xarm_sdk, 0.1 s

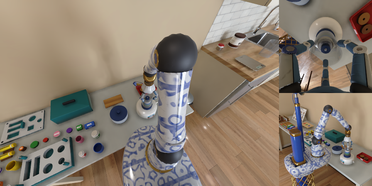R 423 -54 197, 0 0 -100, 48 -88 0, 74, tips 0 -43 146, 38 23 146, -40 24 146. Base. Head -17 53. Camera 11 130 829, 58 -17 -80, -29 -96 0
arm.set_servo_cartesian([422.9, -53.5, 197.1, -180.0, -0.2, 28.7])
arm.set_gripper_position(441)
arm.move_thumb(0.0, -43.4, 146.4)
arm.move_index(38.2, 22.9, 146.2)
arm.move_middle(-40.4, 23.6, 146.5)
base.move(0.0, 0.0, 0.0)
head.move(-16.7, 52.7)

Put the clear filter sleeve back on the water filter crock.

arm.set_servo_cartesian([424.0, -53.8, 196.9, -180.0, -0.2, 1.7])
arm.set_gripper_position(353)
arm.move_thumb(0.0, -24.1, 141.8)
arm.move_index(10.9, 9.3, 137.3)
arm.move_middle(-13.7, 8.3, 138.5)
base.move(0.0, 0.1, 0.0)
